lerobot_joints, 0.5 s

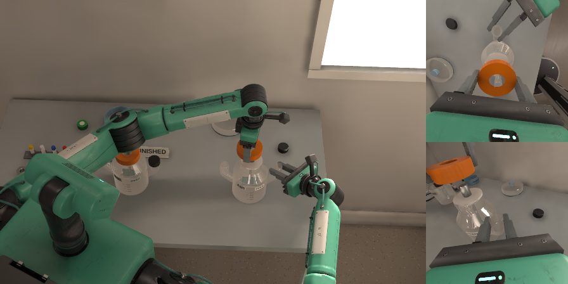R joints 42 47 -35 83 -63 61 -65, 693 -258 120, 31 88 -35, 94 -33 0, 27. L joints 89 -15 -68 47 73 -105 164, 654 -175 218, 0 0 -100, -97 -24 0, 76. Torso joints 558. Base. Camera -417 -600 1641, 56 29 -77, 47 -88 1
{"right_j1.pos": 42.1, "right_j2.pos": 47.0, "right_j3.pos": -34.6, "right_j4.pos": 83.1, "right_j5.pos": -63.5, "right_j6.pos": 60.6, "right_j7.pos": -64.7, "right_grip.pos": 24, "left_j1.pos": 88.5, "left_j2.pos": -15.3, "left_j3.pos": -67.5, "left_j4.pos": 47.1, "left_j5.pos": 72.5, "left_j6.pos": -105.2, "left_j7.pos": 163.8, "left_grip.pos": 69, "t1.pos": 557.9, "forward.pos": 0.0, "left.pos": 0.0, "turn_left.pos": 0.0}

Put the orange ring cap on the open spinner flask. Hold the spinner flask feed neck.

{"right_j1.pos": 42.1, "right_j2.pos": 47.0, "right_j3.pos": -34.6, "right_j4.pos": 83.1, "right_j5.pos": -63.4, "right_j6.pos": 60.7, "right_j7.pos": -64.7, "right_grip.pos": 0, "left_j1.pos": 86.2, "left_j2.pos": -16.7, "left_j3.pos": -68.6, "left_j4.pos": 45.1, "left_j5.pos": 70.7, "left_j6.pos": -102.7, "left_j7.pos": 162.9, "left_grip.pos": 60, "t1.pos": 557.9, "forward.pos": 0.0, "left.pos": 0.0, "turn_left.pos": 0.0}
